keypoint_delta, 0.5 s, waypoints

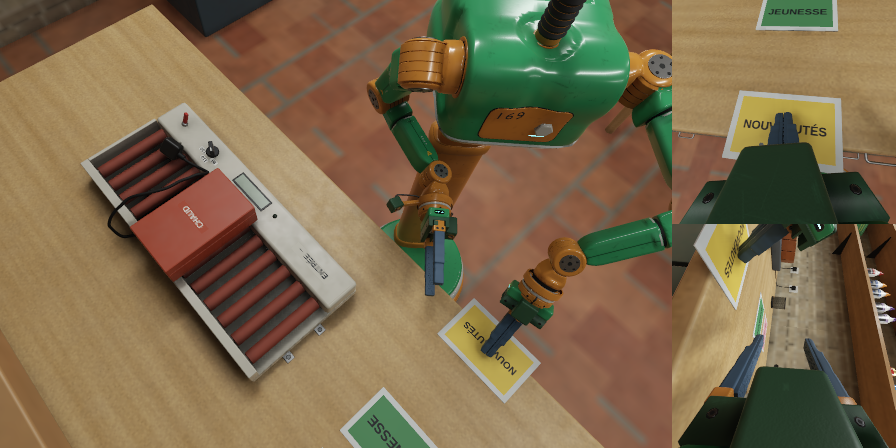R 208 808 269, -10 1 -100, 0 -100 -1, 60. L 322 885 168, -39 75 -52, -79 1 61, 0. Camera 892, 3 90 43, 100 -4 0

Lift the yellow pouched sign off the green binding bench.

R408456460457501509453501510 L483500485497501503504500497
